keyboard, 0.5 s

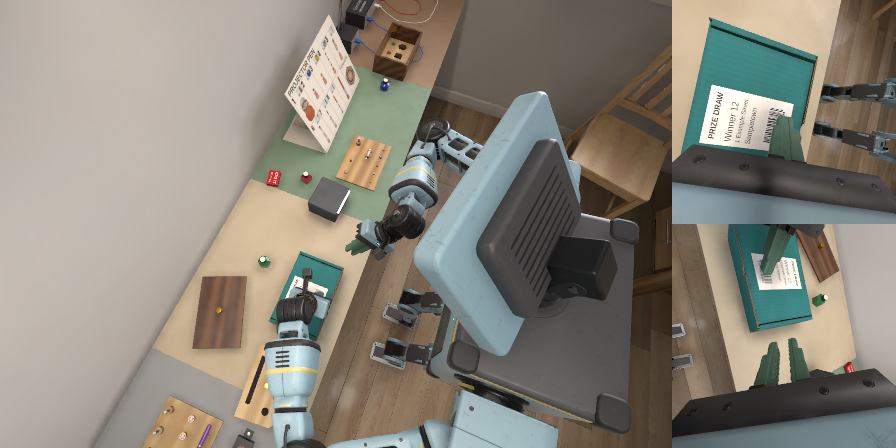R 76 923 291, -63 77 -12, -76 -58 30, 14. L -21 994 165, 27 90 33, 92 -14 -36, 0. Base. Camera 1098, 3 93 37, 100 -3 0

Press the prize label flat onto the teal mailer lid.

L> d4 f12 s2
